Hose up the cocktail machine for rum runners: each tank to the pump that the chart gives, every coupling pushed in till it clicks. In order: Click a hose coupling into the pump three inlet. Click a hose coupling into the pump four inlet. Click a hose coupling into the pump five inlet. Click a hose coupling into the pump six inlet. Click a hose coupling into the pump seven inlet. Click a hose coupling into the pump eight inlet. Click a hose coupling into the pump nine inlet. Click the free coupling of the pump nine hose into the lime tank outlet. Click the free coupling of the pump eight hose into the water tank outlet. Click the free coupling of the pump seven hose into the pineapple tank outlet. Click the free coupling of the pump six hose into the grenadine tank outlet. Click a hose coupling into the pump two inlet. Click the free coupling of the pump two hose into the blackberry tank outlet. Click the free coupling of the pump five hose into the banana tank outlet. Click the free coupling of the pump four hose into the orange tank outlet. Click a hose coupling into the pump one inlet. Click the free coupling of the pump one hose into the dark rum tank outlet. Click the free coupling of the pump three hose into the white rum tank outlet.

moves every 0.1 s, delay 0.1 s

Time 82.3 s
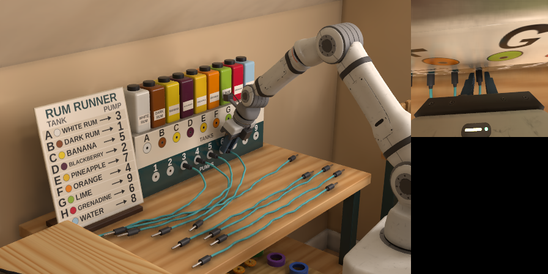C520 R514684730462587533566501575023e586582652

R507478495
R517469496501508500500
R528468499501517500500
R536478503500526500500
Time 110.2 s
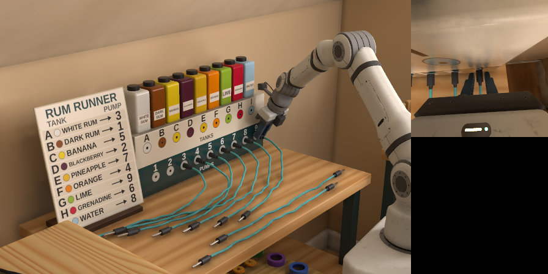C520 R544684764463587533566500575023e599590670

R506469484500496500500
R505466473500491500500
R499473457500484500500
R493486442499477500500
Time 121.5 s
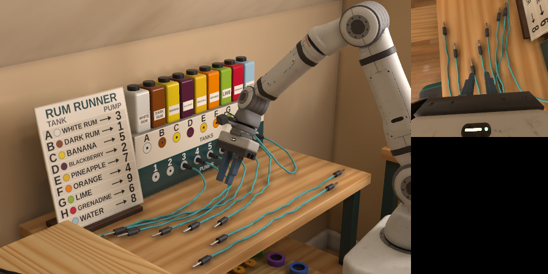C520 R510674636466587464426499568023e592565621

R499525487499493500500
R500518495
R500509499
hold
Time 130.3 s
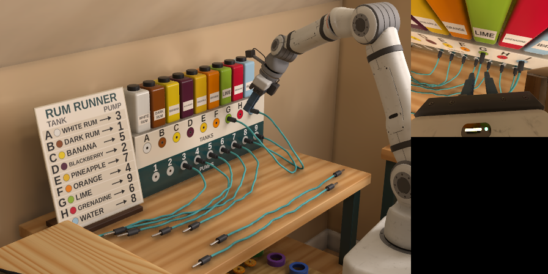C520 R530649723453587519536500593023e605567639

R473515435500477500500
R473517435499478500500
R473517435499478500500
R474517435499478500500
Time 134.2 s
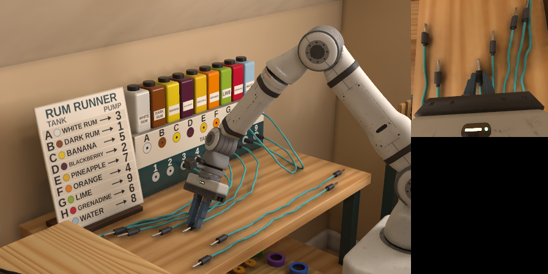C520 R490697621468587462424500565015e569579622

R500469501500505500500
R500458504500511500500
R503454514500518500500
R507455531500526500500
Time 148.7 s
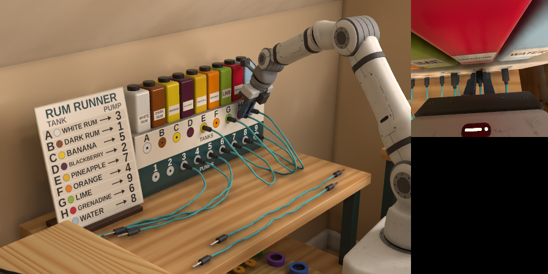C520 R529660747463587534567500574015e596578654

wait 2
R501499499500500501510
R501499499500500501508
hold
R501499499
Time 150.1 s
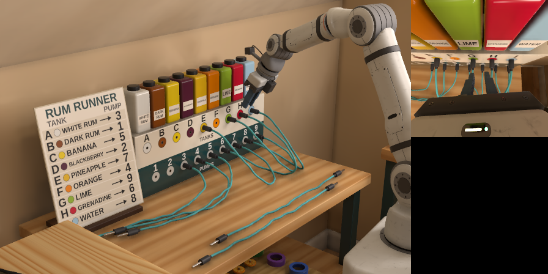C520 R530647729458586528555500584023e603567640

R487512431499477500500
R486513431499477500500
R486513431500477500500
R487513431500477500500
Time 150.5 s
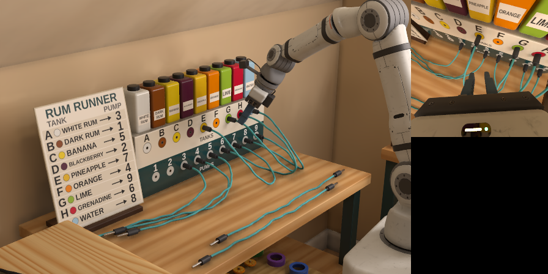C520 R525652701451586513525500597023e607562628

R487514431499477500500
R487515431499477500500
R487516432499478500500
R488516432499478500500
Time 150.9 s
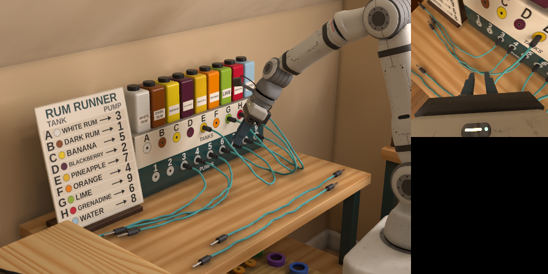C520 R520658672450586497492499600023e608560620

R488517432499477500500
R488517432500477500500
R488517432500477500500
R489517432499477500500
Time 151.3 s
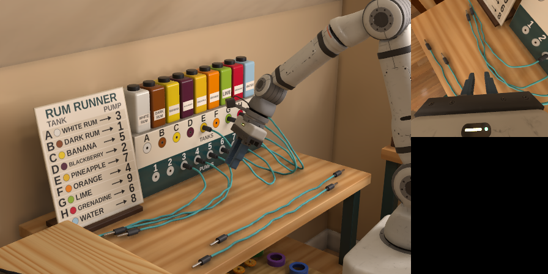C520 R515665643454587481461499592023e605559615

R489518434499478500500
R489520436499479500500
R491523446499482500500
R493528461499487500500
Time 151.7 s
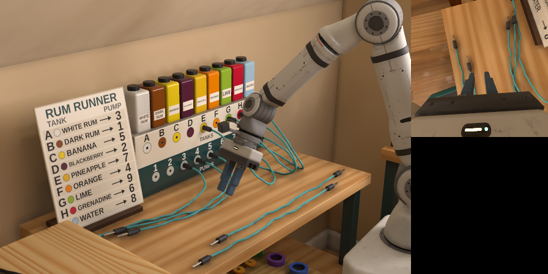C520 R511673616462587468434499575023e598561611

R496528477499492500500
R498523490
R500515498500499500500
hold
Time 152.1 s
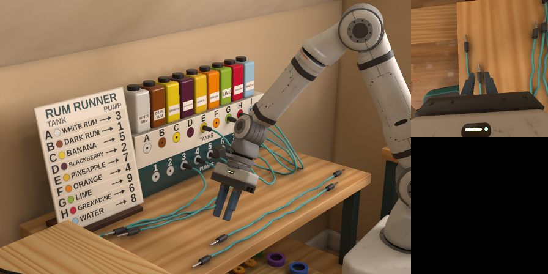C520 R508683604467586462425500566023e589565611

hold
hold
hold
hold
R500508499
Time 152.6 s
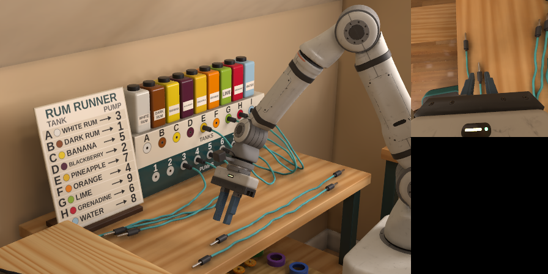C520 R509685604467586462425500566023e588565611

R500516498
R500521498
R500522499
R500519500
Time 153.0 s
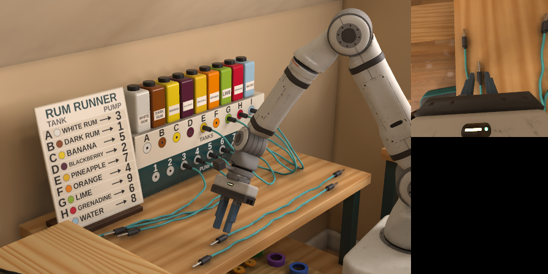C520 R509692604467586462425500566023e584567612

R500514500
R501507500
hold
hold
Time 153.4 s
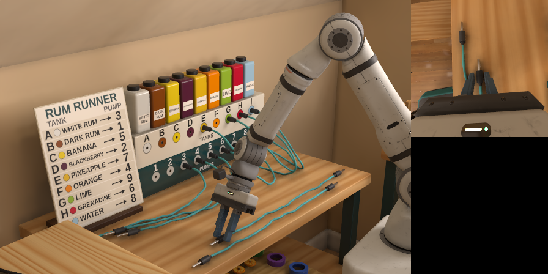C520 R509697604467586462425500566023e579570613

hold
R500499500501501500477
hold
R500500500500500500500
hold
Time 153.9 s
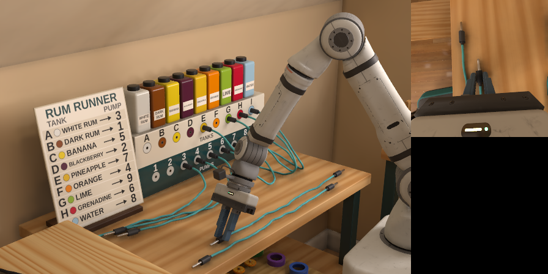C520 R509697604466587463425499567015e579570612

hold
hold
R500494500
R499482500
R497469504
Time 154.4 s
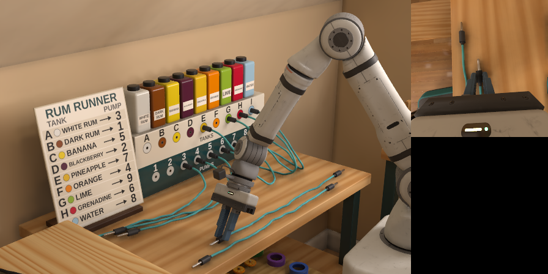C520 R509696604467587463425500566014e580570612

R493459510
R485462524500504500500
R475473540500510500500
R470486550500519500500
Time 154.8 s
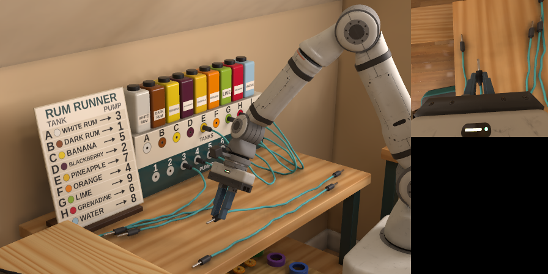C520 R505681608466587464427499568014e588565612

R471494550500529500500
R477496548501536501500
R482496548501538501500
R487497550501538500500
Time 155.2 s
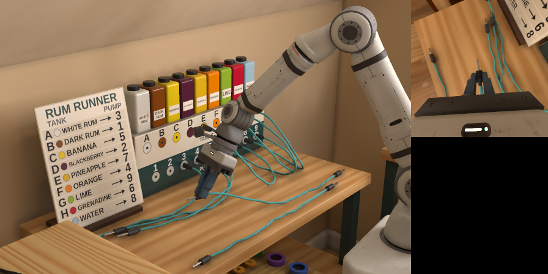C520 R494677629455587478457500590014e586567616

R491497550501538500500
R495497548501536500500
R497497544501533501500
R498498541501530501500
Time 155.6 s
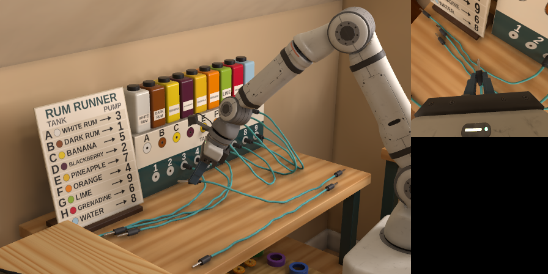C520 R490676650450587505509500600014e586567619

R496500539500529500500
R493503539500529500500
R491508537501527500500
R488516531501521500500
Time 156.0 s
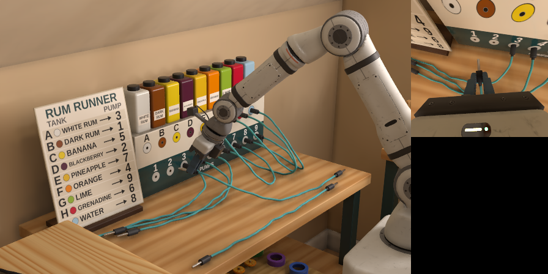C520 R488676667457587525550500587014e581570622

R487521525500513500500
R488520517500506500500
R493513509
R497506502
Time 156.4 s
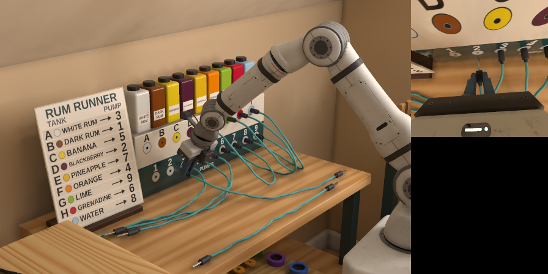C520 R483683678463587533567500574014e572578626

R499502500
hold
hold
hold
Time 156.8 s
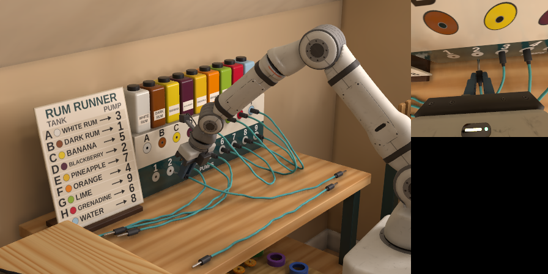C520 R482685679463586534567500574014e571579627

R498499501499500499500
R495499503
R493500506499500499500
R492500508
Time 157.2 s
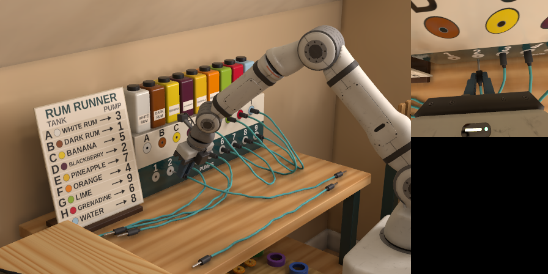C520 R480685679464587533567500574014e570580628

R491499508
R490500508
R490500509
R489500510
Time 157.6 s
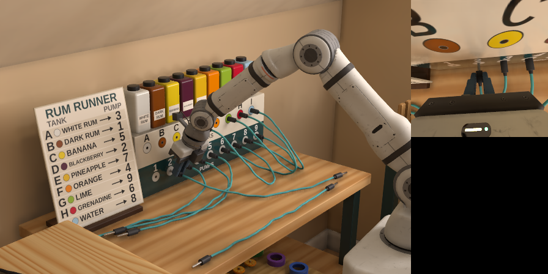C520 R477685682465588532567500574014e568583630

R488500511
R487499512
hold
hold
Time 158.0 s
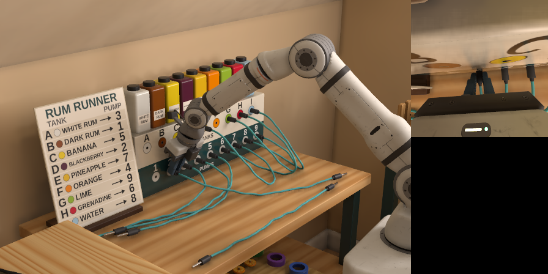C520 R474685685466588532567500574014e565586631

R498499501
R501499499
R502499498
hold
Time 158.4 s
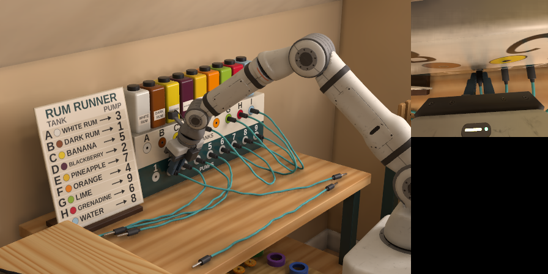C520 R474685685464587533567500574014e566585631

hold
R500499500500500500500
hold
hold
hold
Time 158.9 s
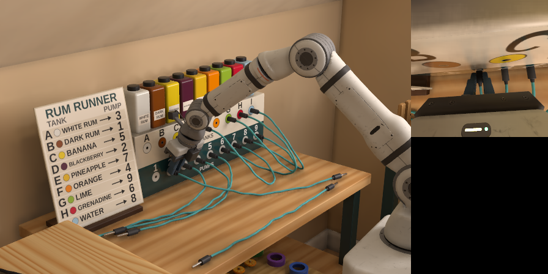C520 R474685685464587533567500574014e566585631

R501499500500500500510
R501499500500500500509
hold
hold
R500499499
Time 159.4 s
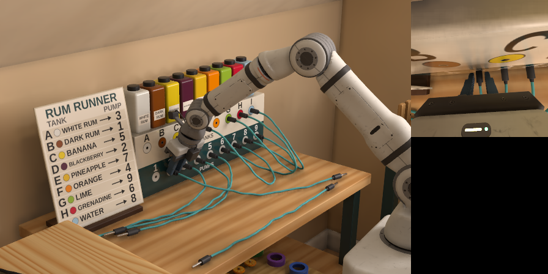C520 R474684685464587533567500574023e566585631

R502491497
R507478495
R515465494500504500500
R525458495500508500500
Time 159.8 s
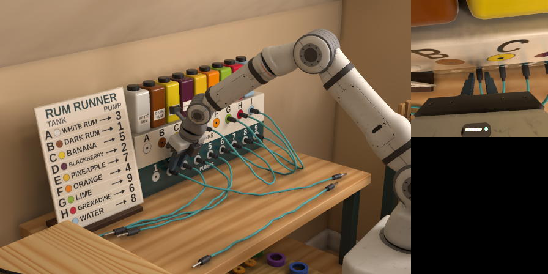C520 R476678684464587533567500574023e568582630

R539458500500515500500
R554462506500522500500
R563468511500526499500
R566473513500528499500
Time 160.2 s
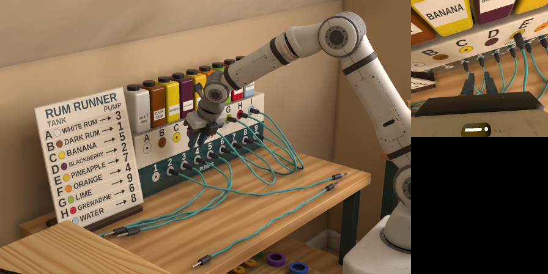C520 R494662685473587541583500555023e582571624

R568481513501529499500
R571489513501530499500
R572500513500531499500
R572509513500531499500
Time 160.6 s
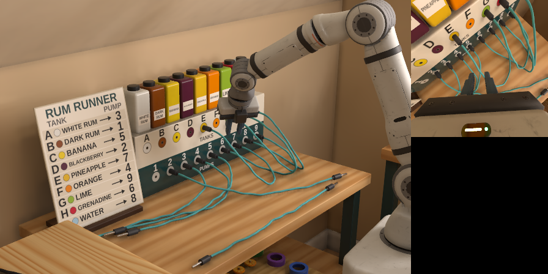C520 R523655690492587549599500516023e597563619

R571515513501531499500
R570517512501530499500
R570518511500530499500
R570518511500530499500
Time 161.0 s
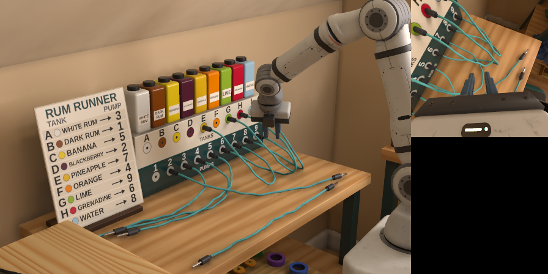C520 R552661696513587548596500473023e605560619

R570518510500530499500
R570518510500530499500
R568520509501529499500
R563523508501527499500
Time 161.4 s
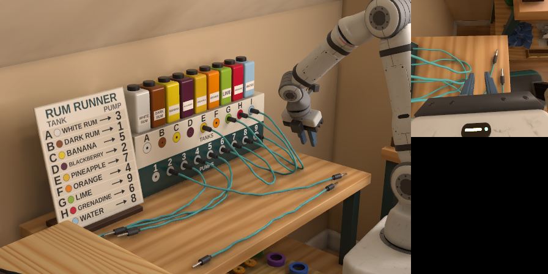C520 R581669700532587538576500435023e609560623

R549528506500521499500
R533532505500514499500
R517530502500507500500
R507522500500503500500
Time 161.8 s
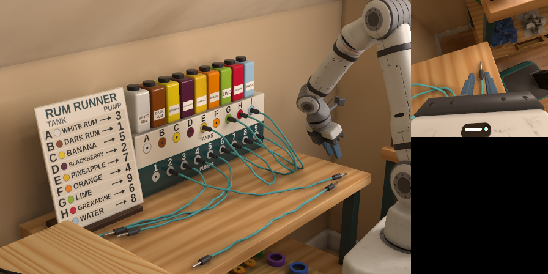C520 R600681703541587528556500417023e610562631

R502512500
R500505500
hold
hold
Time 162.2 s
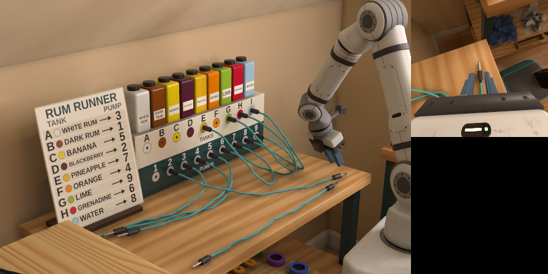C520 R600685703542587528555500417023e608564636

hold
R501508501
R502516501
R502521501500501500500
R502522500
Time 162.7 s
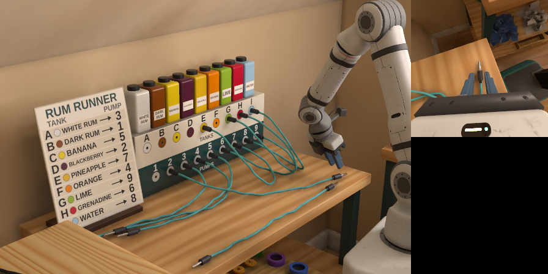C520 R601689703542587528555500417023e607566638

R501519500
R500514500
R500507500
R500502500
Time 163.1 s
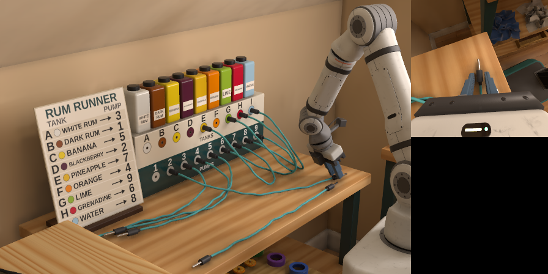C520 R601696704542586527555500416023e603569643

hold
hold
R500500500500500500477
hold
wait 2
